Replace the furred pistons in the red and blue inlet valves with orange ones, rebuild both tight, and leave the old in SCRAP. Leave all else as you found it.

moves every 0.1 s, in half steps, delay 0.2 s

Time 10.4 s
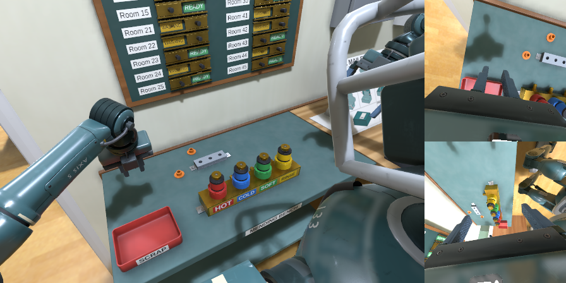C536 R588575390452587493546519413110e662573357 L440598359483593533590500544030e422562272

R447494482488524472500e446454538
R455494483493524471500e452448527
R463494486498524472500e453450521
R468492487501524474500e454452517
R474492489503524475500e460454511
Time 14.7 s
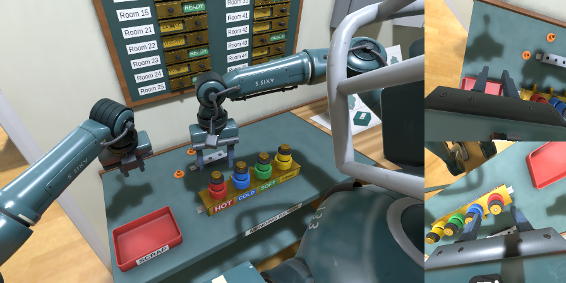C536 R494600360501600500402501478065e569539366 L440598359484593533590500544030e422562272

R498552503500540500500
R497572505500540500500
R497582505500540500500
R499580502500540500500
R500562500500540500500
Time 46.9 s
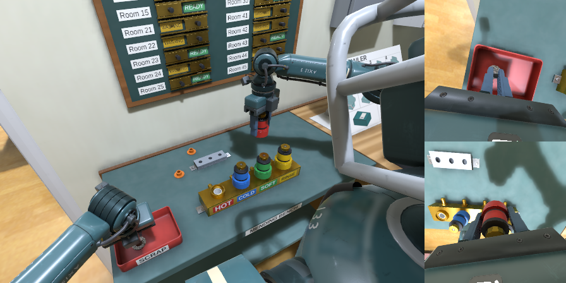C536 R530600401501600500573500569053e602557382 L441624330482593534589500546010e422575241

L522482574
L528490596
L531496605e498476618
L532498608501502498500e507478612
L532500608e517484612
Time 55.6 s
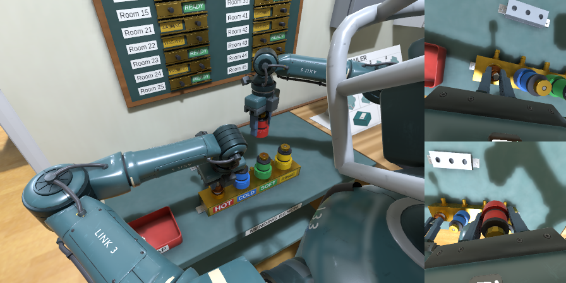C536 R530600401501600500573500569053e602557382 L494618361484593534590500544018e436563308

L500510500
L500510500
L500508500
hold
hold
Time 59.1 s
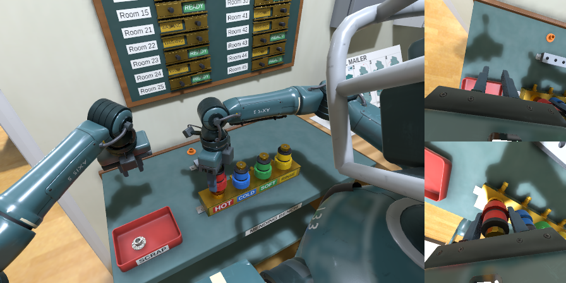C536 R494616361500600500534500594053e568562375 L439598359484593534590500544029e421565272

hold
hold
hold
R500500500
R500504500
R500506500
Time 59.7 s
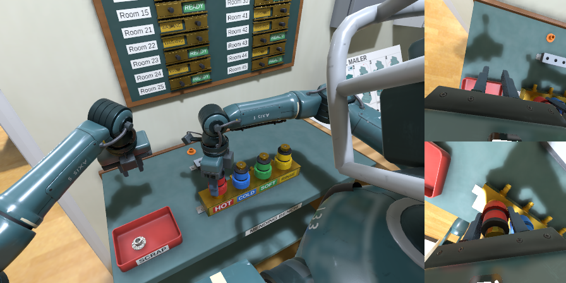C536 R494619361500600499527500596053e568565375 L439598359484593534590500544029e421565272

R500508500
R500508500
R500508500
R500508500
R500508500
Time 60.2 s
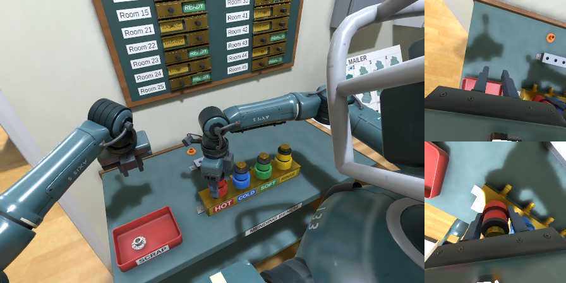C536 R494621361500600500527500596053e568566375 L439598359484593534590500544029e421565272

R502508501
R502504501500500500500
hold
hold
R502504501500524500500
R502504501501546498500
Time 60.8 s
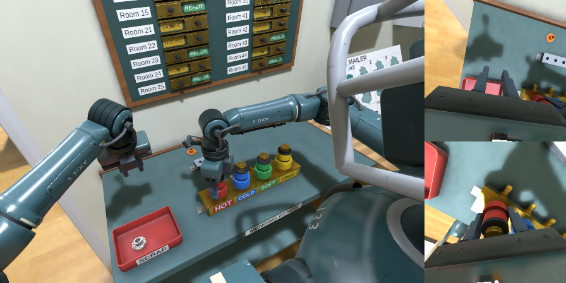C536 R494622361500600500527500596053e568567375 L439598359484593534590500544029e421565272

R502504501501558498500
R501504498500562497500
R501504498500582497500
R503504500500604497500
R503504500500614497500
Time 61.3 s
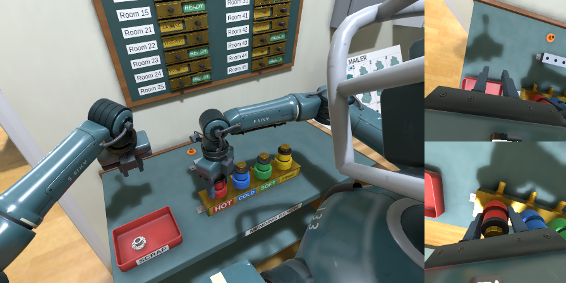C536 R494622361499600500556500583053e568566375 L439598359484593534590500544029e421565272

R503504500498616496500
R503504500498618496500
R503504500498618496500e498484496
R503504500498616496500
R503502500496616495500
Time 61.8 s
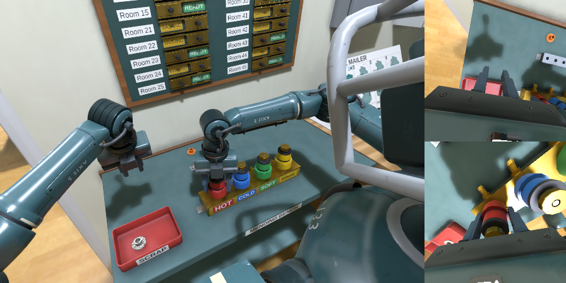C536 R494622361499600500600501494053e569564375 L439598359484593534590500544029e421565272

R503502500496616495500
R503502500496618495500
R503502500496616495500
R503502500496616495500
R502502497495616497500
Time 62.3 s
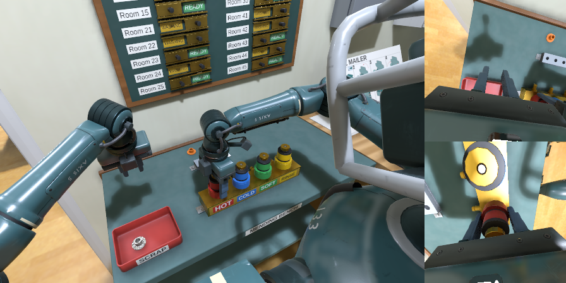C536 R494623361498600501544502410053e569560374 L439598359484593534590500544029e421565272

R502502497495616497500
R502502497494616498500e497482493
R502500497494616498500
R502500497494616498500
R502500497496616499500
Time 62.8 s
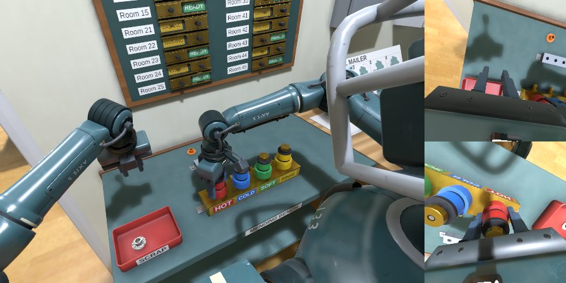C536 R494623361500600502444502417053e567555372 L439598359484593534590500544029e421565272

R502500497497616500500
R501500496497616500500
R501500496497616498500
R501500496497614498500
R501500496497616498500
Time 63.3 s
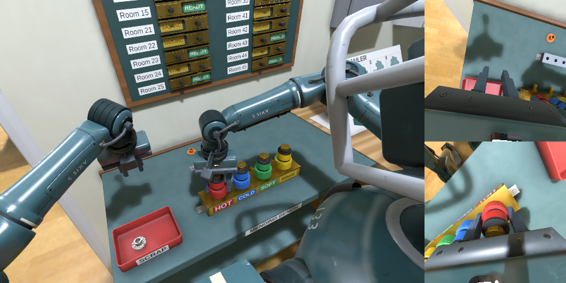C536 R494623361500600501400500497053e567550370 L439598359484593534590500544029e421565272

R501500496497608498510
R501500496497572498508
R501500498498522499500
R500500503500460500500
R500500500500412500500
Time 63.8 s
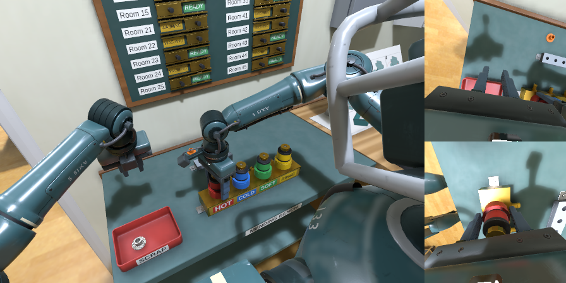C536 R494623361500600500445499584061e566545367 L439598359484593534590500544029e421565272

R500500500500390500500
R500500500500384503500
R499500502500384503500e505518511
R500500500500384503500
R500500500500384503500
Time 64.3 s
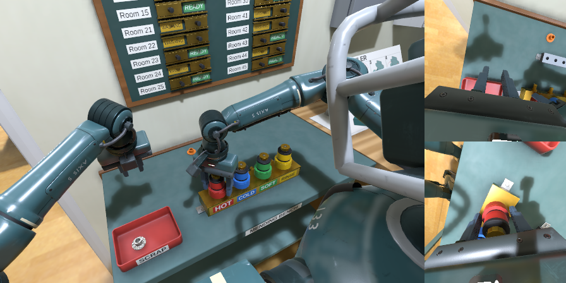C536 R494623361500600500404500528061e567550370 L439598359484593534590500544029e421565272

R502500501500384503500
R500500500502386501500
R500500500502386501500
R500500500500384503500
R500500503500384503500
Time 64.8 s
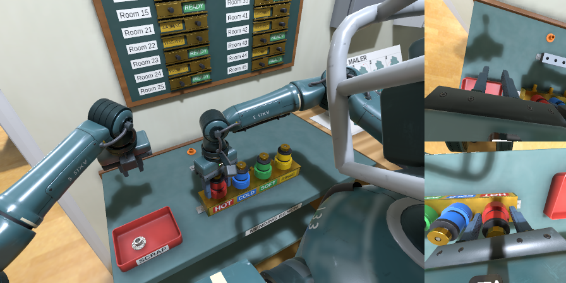C536 R494623361500600500421500439061e568555373 L439598359484593534590500544029e421565272

R500500500500384503500e498512503
R500500500500384503500
R500500500500384503500
R500502500502384501500
R500502500502384501500
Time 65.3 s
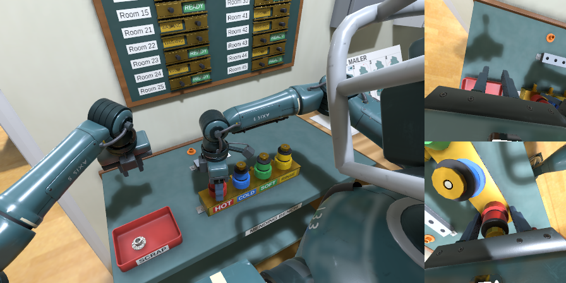C536 R494623361500600500524500403061e568559374 L439598359484593534590500544029e421565272

R498500499500384503500
R500500500499386502500
R500500500502386501500
R500500500500384503500e502504501
R501500498500384503500
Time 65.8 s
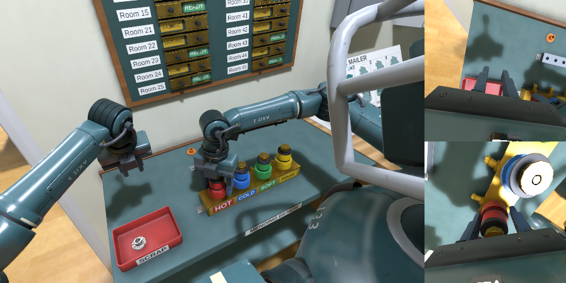C536 R494623361500600500596500472061e568564375 L439598359484593534590500544029e421565272

R502500501502384501500
R500500500502384501500
R500500500499384502500
R500500500499392502484
R500500500502434501500
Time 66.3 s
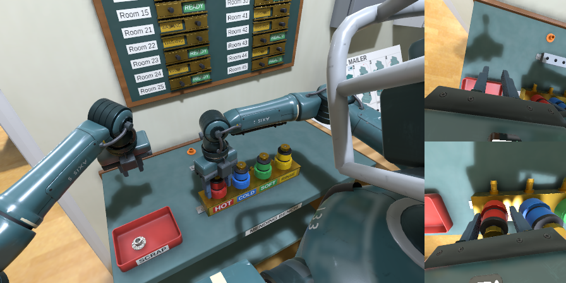C536 R494623361500600500572500569061e568566375 L439598359484593534590500544029e421565272

hold
hold
hold
R500500500500546500492
R500500500500592497500
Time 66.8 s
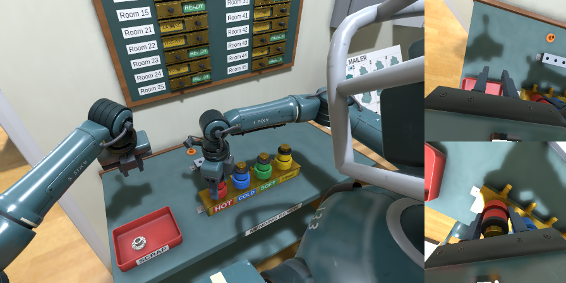C536 R494623361500600500530500595053e568567376 L439598359484593534590500544029e421565272

R500500500500614497500
R500500500500616497500
R500500500500616497500e500484497
R502500501498616496500
R502500501498616496500
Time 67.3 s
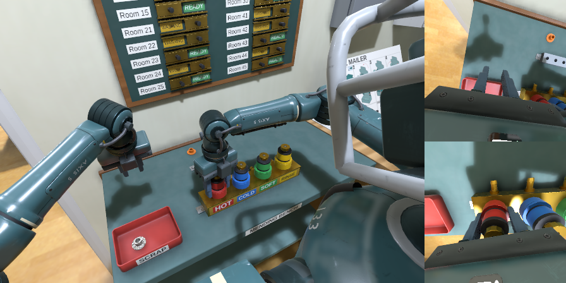C536 R494623361499600500586501550053e569566376 L439598359484593534590500544029e421565272

R502500501499616494500
R502500501499614494500
R503500502499614494500
R504500501499616494500
R504500501496616495500
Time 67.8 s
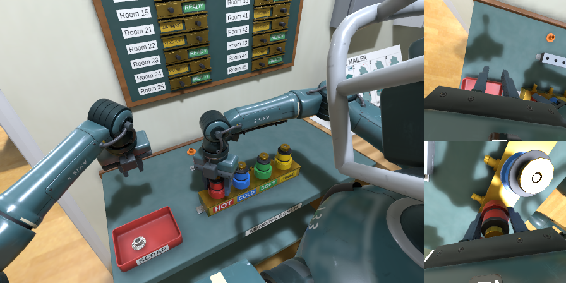C536 R494623361498600500587501451053e569562375 L439598359484593534590500544029e421565272

R504500501496616495500
R504500498496616495500e496480492
R504500498496616495500
R504500498493614495500
R505500496495614497500
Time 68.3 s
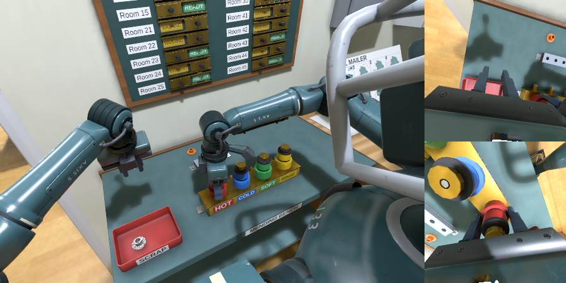C536 R494623361498600502501502400053e568558374 L439598359484593534590500544029e421565272

R503500495494616498500
R503500495494616498500
R503500495496614499500
R502500494496614499500
R502500494497614500500
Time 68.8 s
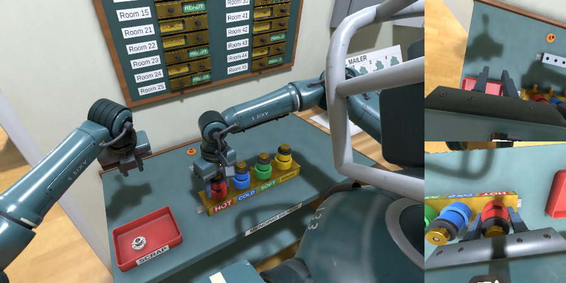C536 R494623361500600502414501449053e567554372 L439598359484593534590500544029e421565272

R502500494497616500500
R502500494498616499500
R499500494497614498500
R499500494497608498510
R499500494497570498508
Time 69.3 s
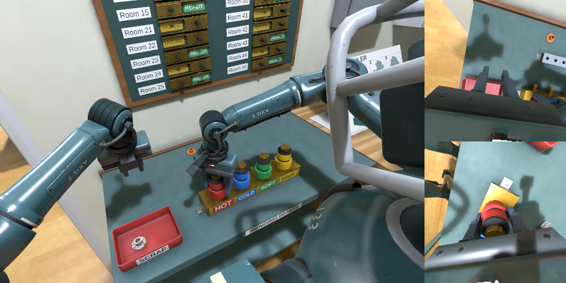C536 R494623361500600501412499548053e567549369 L439598359484593534590500544029e421565272

R500500497498522499500
R500500500500460500500
R500500500499412502500
R500500500499390502500e504520512
R502500501500386503500
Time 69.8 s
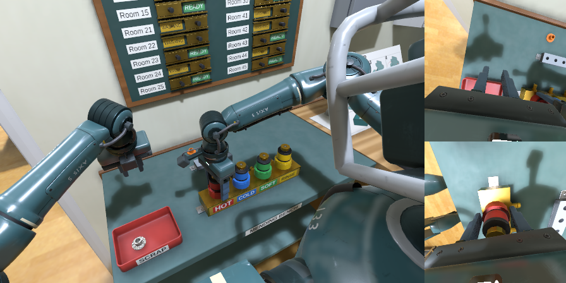C536 R494623361500600501438500578061e566546368 L439598359484593534590500544029e421565272

R500498500500384503500
R502500501502384501500
R499500502502384501500
R500500500500384503500
R500500500500384503500
